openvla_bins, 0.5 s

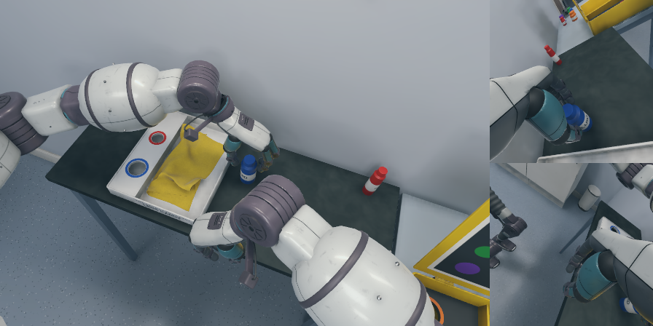R -45 195 686, 14 60 78, -92 -22 34, 21, tips 21 37 153, 30 79 155, 6 79 155. L 9 -2 836, -4 55 83, -99 -13 4, 48, tips 21 -25 153, 29 -93 155, 6 -93 154. Base. Camera 777, 4 -55 -84

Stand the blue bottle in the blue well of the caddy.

128 128 128 128 128 128 47 128 128 128 128 128 128 128 128 128 128 134 137 128 128 128 73 128 123 128 128 130 128 128 135 128 128 128 128
